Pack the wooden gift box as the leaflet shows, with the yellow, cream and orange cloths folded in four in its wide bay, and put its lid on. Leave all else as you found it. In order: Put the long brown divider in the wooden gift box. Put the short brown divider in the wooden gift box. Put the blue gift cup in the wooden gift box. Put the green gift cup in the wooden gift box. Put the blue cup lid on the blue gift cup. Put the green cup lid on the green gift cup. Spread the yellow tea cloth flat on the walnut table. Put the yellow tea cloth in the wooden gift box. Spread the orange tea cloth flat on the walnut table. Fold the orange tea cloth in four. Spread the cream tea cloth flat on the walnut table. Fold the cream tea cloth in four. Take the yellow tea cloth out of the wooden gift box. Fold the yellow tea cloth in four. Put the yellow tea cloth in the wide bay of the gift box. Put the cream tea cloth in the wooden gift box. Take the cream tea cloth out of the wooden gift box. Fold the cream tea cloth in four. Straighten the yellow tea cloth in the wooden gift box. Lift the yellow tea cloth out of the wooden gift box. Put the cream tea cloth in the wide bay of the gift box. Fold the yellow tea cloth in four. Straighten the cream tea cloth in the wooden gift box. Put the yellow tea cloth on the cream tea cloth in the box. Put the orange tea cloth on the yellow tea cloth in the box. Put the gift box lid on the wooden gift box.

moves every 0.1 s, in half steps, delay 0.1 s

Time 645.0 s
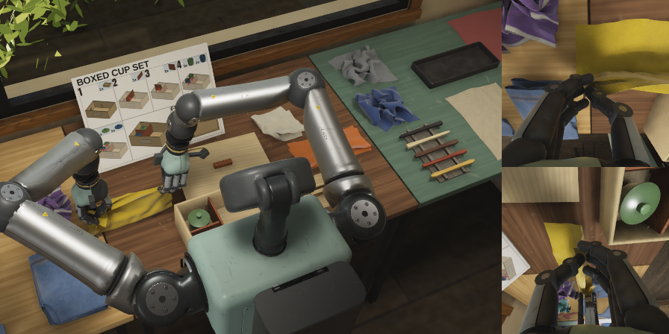C551 R463855517482598489544498410000t500490644i523498645m500507648r477501645e548769530 L414861494498600499595502532000t500508645i523503645m500491649r477501645e395760429

L504502495
hold
hold
hold
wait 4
R502502501 L503502500
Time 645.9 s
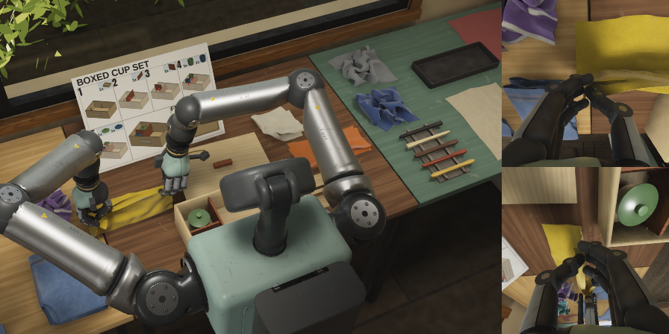C551 R463855516483598489544498410000t500490644i523498645m500507648r477501645e548769530 L415862493498600499595502532000t500508645i523503645m500491649r477501645e395761428

R500506503 L503506500
R500512503 L503510500
R499516504 L501512498
R498518509502500501500 L499514502
R497520513504500501500 L498514506t500491496e497518513
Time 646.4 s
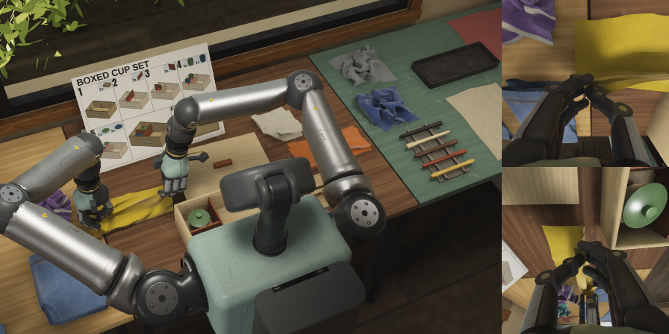C551 R462859518482598490543498410000t500490644i523498645m500507648r477501645e547771530 L414865493498600499595502532000t500508645i523503645m500491649r477501645e395762430

R495518516507500501500 L497514510e496522515
R492514519507502501500 L496512512e498522516
R491512521508502499500 L494510513
R491512521510502500500 L493508515
R491512521510502500500 L493508515
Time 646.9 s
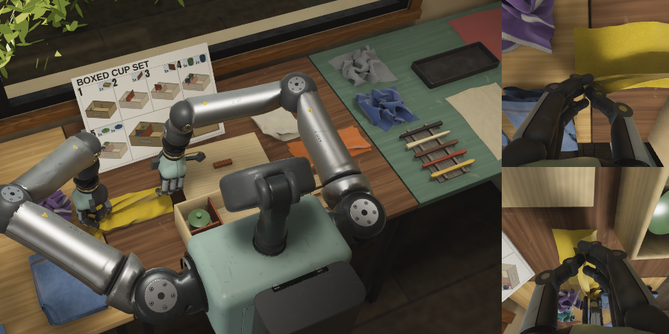C551 R459864524483598497542505410000t500490644i523498645m500507648r477501645e543772529 L412869497498600499595502532000t500508645i523503645m500491649r477501645e394767433

R491514521510500500500 L496508515
R493514522512500501500 L496508515
R492516519512502501500 L494508513
R494518518513502500500 L494508513
R494518518514502498500 L494510513
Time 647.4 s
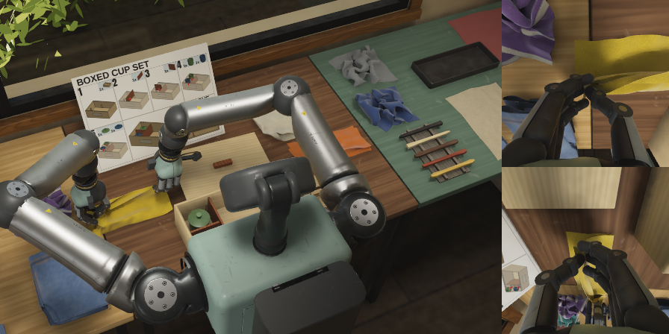C551 R457869530483598507542514410000t500490644i523498645m500507648r477501645e539774528 L411872501498600499595502532000t500508645i523503645m500491649r477501645e395768437

R494516518514502501500 L494510513
R494518518513502500500 L494510513
R496520515510500500500 L496510512
R497522508508500499500 L498514509e502520514
R499522504 L501514506e498522509
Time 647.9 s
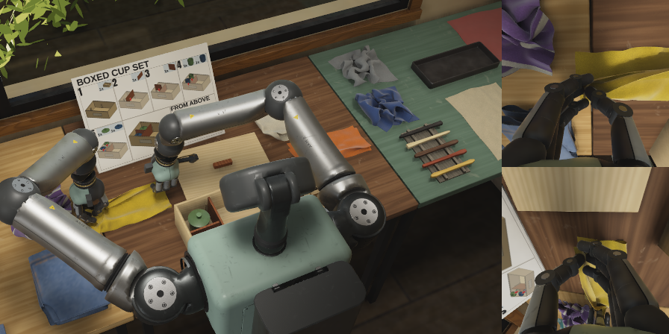C551 R454874535484597518541523412000t500490644i523498645m500507648r477501645e534776526 L409875505498600499595502532000t500508645i523503645m500491649r477501645e396771440

R502520501 L500514500e498522509
R503516500502500501500 L502510501e499516507
R504514498 L503510500
R502510497 L503506500
R502506497 L501504498
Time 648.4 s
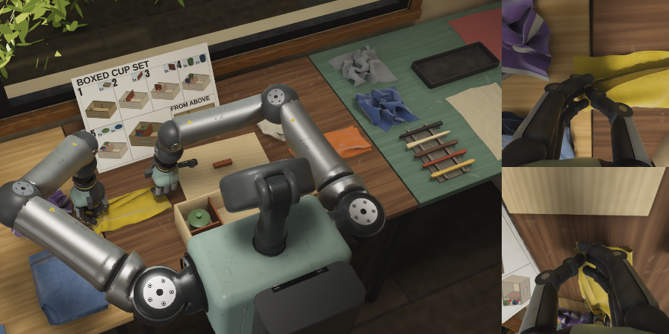C551 R454879535484597519541524412000t500490644i523498645m500507648r477501645e533779526 L409879506498600499595502532000t500508645i523503645m500491649r477501645e395774441

hold
R503500500
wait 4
Rt500502498i500505501m500497497r500504501 Lt500496497i500495500m500505497r500495500
Rt500495500i500514502m500505499r500511502 Lt500506499i500485501m500497498r500487501
Rt500490501i500518502m500510499r500516502 Lt500512499i500483501m500491498r500482501
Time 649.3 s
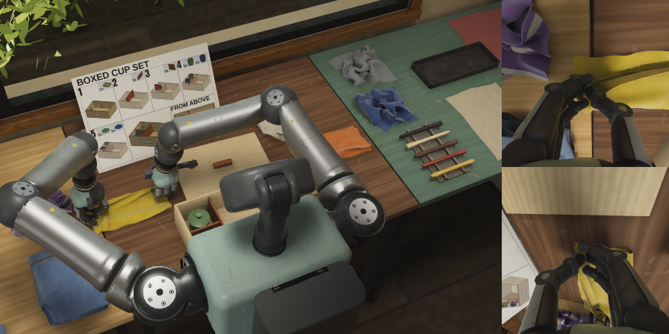C551 R454880535484597519541524412000t500491644i523499645m500507648r477502645e533780526 L408879506498600499595502532000t500508645i523501645m500491648r477499645e395775441

Rt500489501i500516501m500511499r500515501 Lt500513500i500482501m500490498r500484501
Rt500492501r500509501 Lr500490501
Rt500496500m500504500 Lm500496500
Rt500499500r500501500 Lt500502500
Ri500501500 L503498500
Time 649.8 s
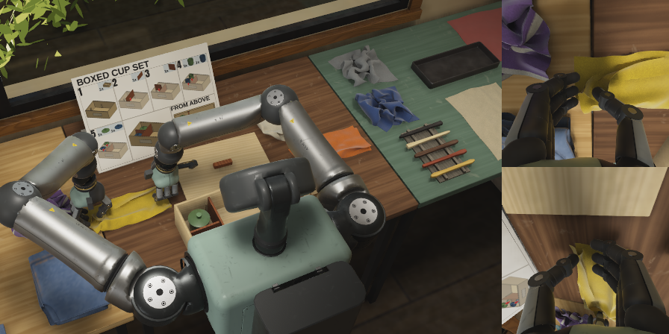C551 R454880535484597519541524412020t500480645i523517647m500518647r477518647e533780526 L408879506498600499595502532022t500521645i523481646m500481646r477481647e395775441

hold
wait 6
R503490500 L503488500
R503478500 L503478500
R504466498e501478496 L502468501
R504460498e504472495 L502460501
